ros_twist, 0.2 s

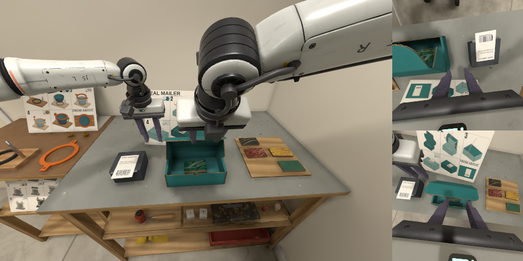R 458 27 270, 53 11 -84, 20 -98 0, 54. L 548 237 175, 15 2 -99, -23 97 -2, 40. Base. Head 8 36. Camera 157 12 513, 80 11 -59, 13 -99 0

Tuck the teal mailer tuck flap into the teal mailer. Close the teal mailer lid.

right_twist: {linear: {x: 0.000, y: 0.000, z: 0.000}, angular: {x: 0.00, y: 0.00, z: 0.00}}
right_gripper: {position: 0.054}
left_twist: {linear: {x: 0.151, y: -0.094, z: -0.004}, angular: {x: -0.08, y: 0.38, z: -0.04}}
left_gripper: {position: 0.080}
cmd_vel: {linear: {x: 0.000, y: 0.000}, angular: {z: 0.00}}
head: {pan: 0.00, tilt: 0.00}
